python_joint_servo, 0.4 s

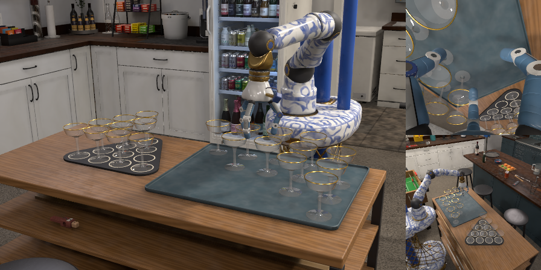R joints -41 53 -67 75 47 78 39, 613 48 187, 5 -4 -100, 48 -88 6, 90, tips 0 -53 146, 46 27 147, -46 27 146. Torso joints 589. Base. Camera 1927 588 633, -84 -46 -31, -47 88 -2
arm.servo_j([-0.716, 0.920, -1.162, 1.307, 0.817, 1.361, 0.681])
arm.gripper.move(0.090)
arm.move_thumb(0.000, -0.053, 0.146)
arm.move_index(0.046, 0.027, 0.147)
arm.move_middle(-0.046, 0.027, 0.146)
torso.move(0.589)
base.move(0.000, 0.000, 0.000)

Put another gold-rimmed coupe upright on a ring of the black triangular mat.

arm.servo_j([-0.808, 0.972, -1.103, 1.221, 0.826, 1.397, 0.857])
arm.gripper.move(0.091)
arm.move_thumb(0.000, -0.054, 0.146)
